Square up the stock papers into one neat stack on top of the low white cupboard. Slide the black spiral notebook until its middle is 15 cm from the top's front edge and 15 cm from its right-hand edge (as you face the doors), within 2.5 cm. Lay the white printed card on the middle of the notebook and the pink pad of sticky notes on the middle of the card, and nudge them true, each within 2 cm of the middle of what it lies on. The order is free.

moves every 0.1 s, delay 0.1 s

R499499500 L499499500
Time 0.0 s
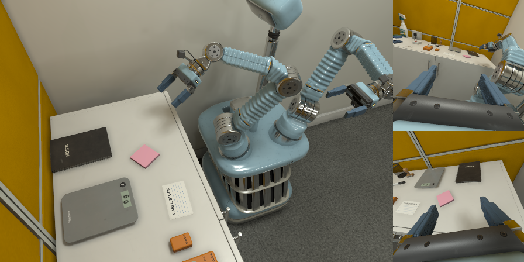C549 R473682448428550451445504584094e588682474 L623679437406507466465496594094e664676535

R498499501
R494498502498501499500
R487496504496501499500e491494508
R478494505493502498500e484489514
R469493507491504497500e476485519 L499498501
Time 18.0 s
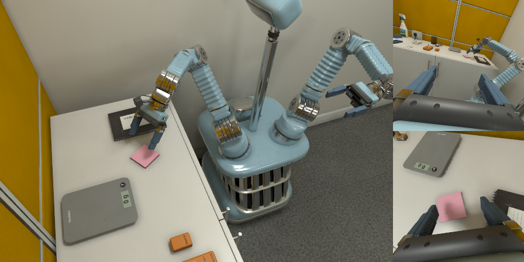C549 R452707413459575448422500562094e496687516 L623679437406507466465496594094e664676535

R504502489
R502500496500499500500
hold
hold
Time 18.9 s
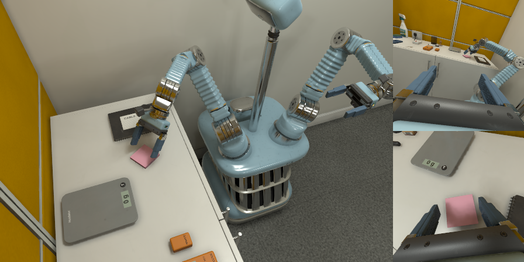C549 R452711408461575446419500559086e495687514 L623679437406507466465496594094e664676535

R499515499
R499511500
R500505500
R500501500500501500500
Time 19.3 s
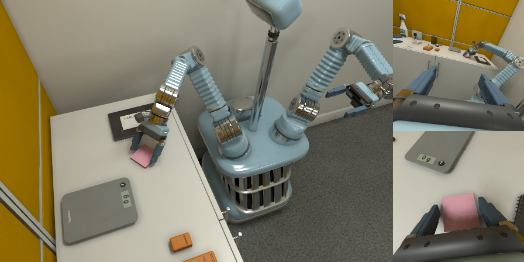C549 R452717407461575446419500559086e495688515 L623679437406507466465496594094e664676535

hold
R501499500500500500487
hold
hold
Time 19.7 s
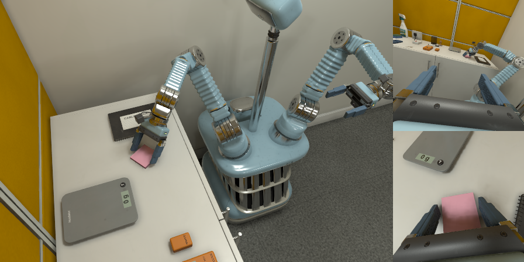C549 R452717407460575446420500560076e495687515 L623679437406507466465496594094e664676535

hold
R500498501
R500494501500500500497
R500488501
R500481501
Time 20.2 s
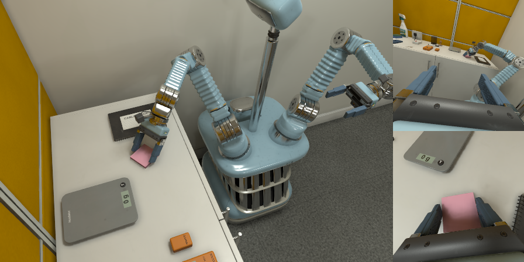C549 R452715407460575446420500559075e495687515 L623679437406507466465496594094e664676535

R499476503
R498478508
R497483511
R498490509
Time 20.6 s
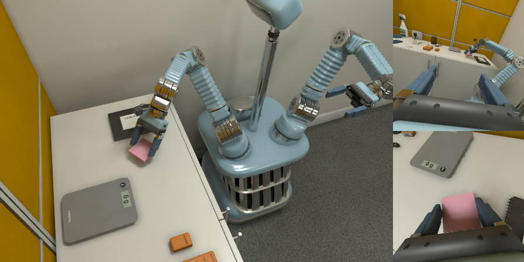C549 R451708410461575446420500559075e495687515 L623679437406507466465496594094e664676535

R499495504
hold
hold
R497496510500503500500
R494493521500507500500
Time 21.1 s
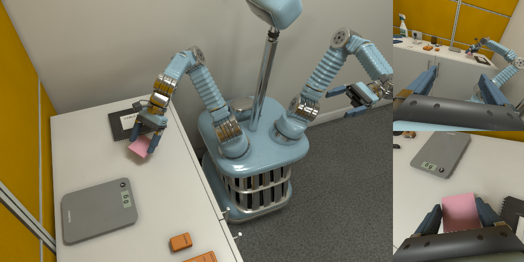C549 R451707411460575447420500560075e495688516 L623679436406507466465496594094e664676535

R490490534500512500500
R488490540500515500500
R487492543500518500500
R487494544500520500500
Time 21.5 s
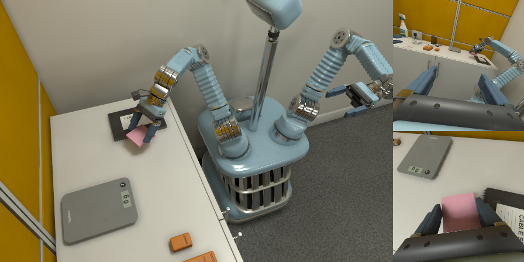C549 R447704426451574455432500574075e502688522 L623679437406507466465496594094e664676535

R487496544500521501500
R487498545500520500500
R487503545500519500500
R487508544501517500500
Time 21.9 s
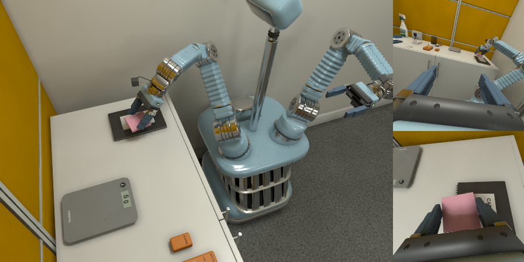C549 R441703443441574469454501589075e512688527 L623679437406507466465496594094e664676535

R491516533501512500500
R494521521501507500500
R498521508
R499515503500501500519e499506506
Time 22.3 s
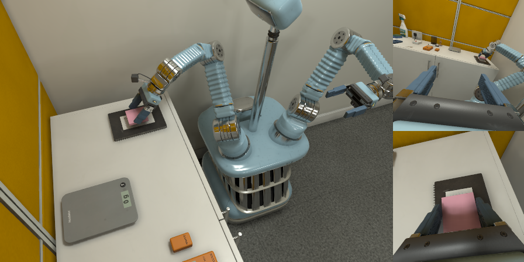C549 R439711452437574477465500594075e517690530 L623679437406507466465496594094e664676535

R500508500
R500503500
hold
hold
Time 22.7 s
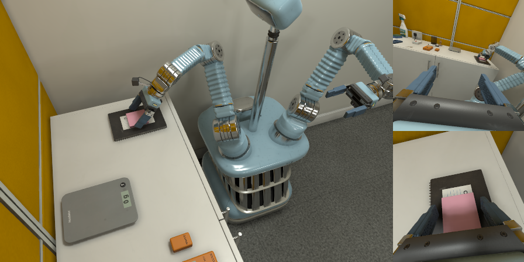C549 R439713452437574477465500594094e516691531 L623679437406507466465496594094e664676535

hold
R500490500
R501480500
R506468501500501501500
R514461503500503501500
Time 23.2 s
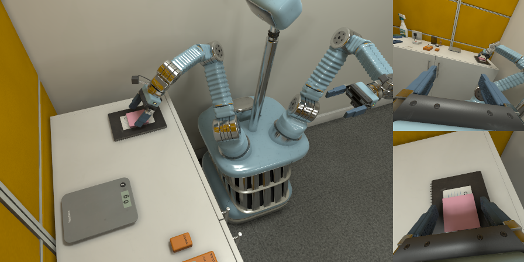C549 R439709453437574477465500594094e516690530 L623679437406507466465496594094e664676535

R527458506500506502500
R538461508499509502500
R540466508499509503500
R537471508499508502500
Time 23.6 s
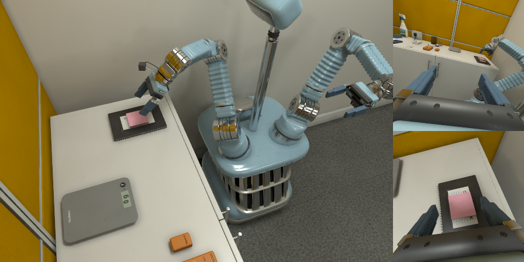C549 R450694455434572482473500596094e525686528 L623679437406507466465496594094e664676535

R528477506500506502500
R521483505500504501500
R511491502
hold
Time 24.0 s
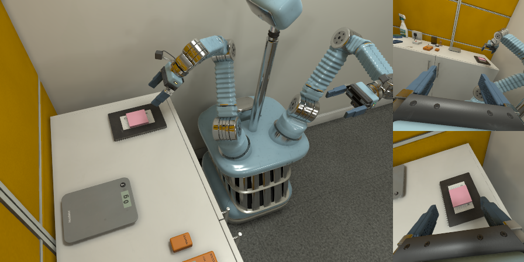C549 R460686457430571486480500598094e531684527 L623679437406507466465496594094e664676535

hold
hold
hold
hold
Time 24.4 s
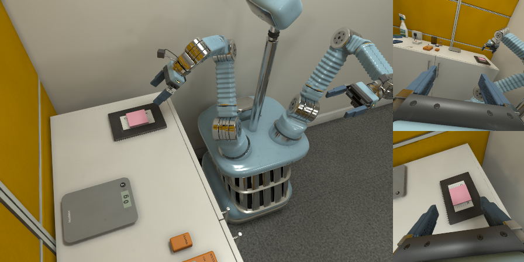C549 R461685457431571486481500598094e531684527 L623679437406507466465496594094e664676535

hold
hold
hold
hold
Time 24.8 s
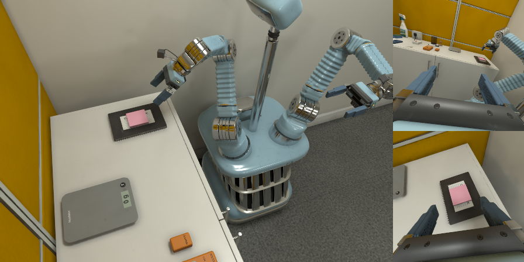C549 R461685457431571486480500598094e530684527 L623679437406507466465496594094e664676535

done
